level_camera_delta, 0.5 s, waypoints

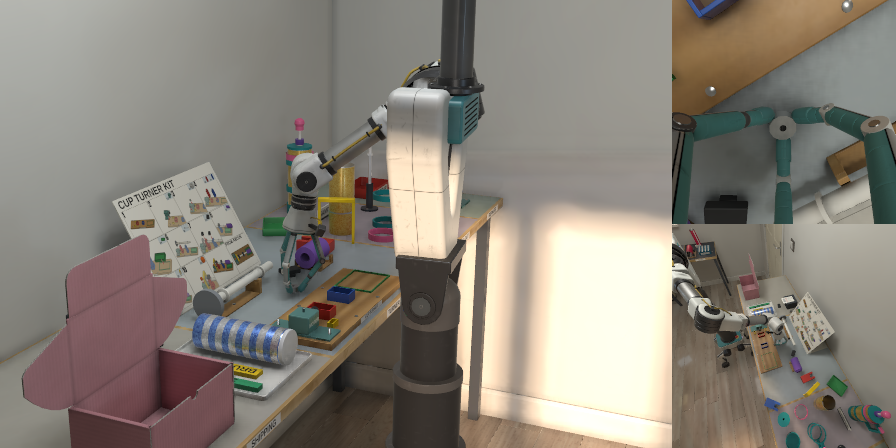R -100 848 2223, -12 99 -1, -99 -12 -10, 21, tips 0 -17 199, 12 8 199, -16 9 199. Base. Camera 869, 0 30 96, 100 0 0

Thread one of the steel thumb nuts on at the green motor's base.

R499483501500500500485t500508497i488493496m512494496 B500500500
